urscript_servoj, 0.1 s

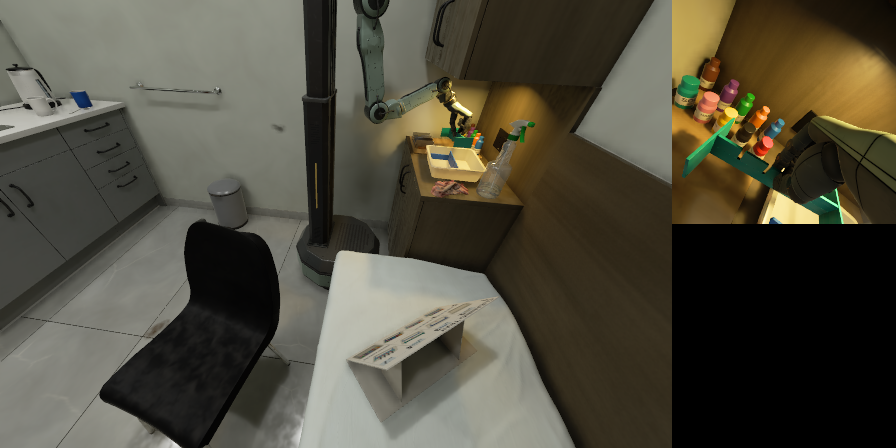R joints -23 5 109 -18 -76 18, 594 162 953, 9 -7 -99, 100 3 9, 0, tips 19 46 149, 31 63 150, 9 65 149, -14 52 67. Torso joints 752. Base. Camera 164 -1278 1375, -11 78 -62, 99 17 3
servoj([-0.3960, 0.0925, 1.9055, -0.3086, -1.3204, 0.3205])
rq_move(255)
set_thumb([0.019, 0.046, 0.149])
set_index([0.031, 0.063, 0.150])
set_middle([0.009, 0.065, 0.149])
set_ring([-0.014, 0.052, 0.067])
set_torso([0.752])
set_base([0.000, 0.000, 0.0000])

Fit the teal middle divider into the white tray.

servoj([-0.2427, 0.0740, 1.9339, -0.2055, -1.2986, 0.1844])
set_thumb([0.021, 0.065, 0.142])
set_index([0.029, 0.053, 0.146])
set_middle([0.008, 0.058, 0.146])
set_base([0.000, 0.000, 0.0004])
